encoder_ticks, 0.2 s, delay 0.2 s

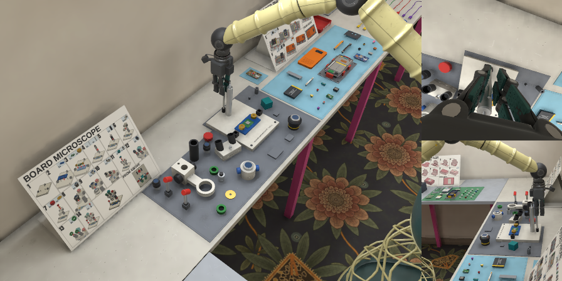R joints 126 23 2 70 -18 -55 21, 889 -485 140, 0 1 -100, -47 -88 -1, 16. Torso joints 577. Camera 677 793 1204, 13 -67 -73, -98 -20 0
3486,2310,2069,2849,1848,1417,2281,16,577

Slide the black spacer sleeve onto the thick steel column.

3536,2294,2075,2845,1849,1362,2257,16,577
